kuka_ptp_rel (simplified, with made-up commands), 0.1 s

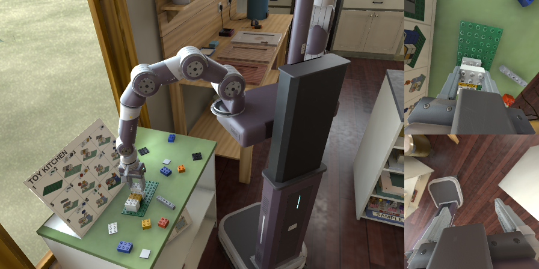R joints 46 11 20 123 0 26 -46, 262 -397 305, 0 0 -100, 0 -100 0, 94. L joints 81 54 35 72 1 18 -119, 125 589 72, 1 0 -100, -60 -80 0, 46. Torso joints 819. Base. Camera -754 634 945, 74 -30 -60, -41 -91 -5

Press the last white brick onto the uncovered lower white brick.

L: PTP_REL {A1 -0.34, A2 0.94, A3 -0.40, A4 -0.81, A5 -1.48, A6 0.49, A7 2.25}
L: GRIP(36.2)
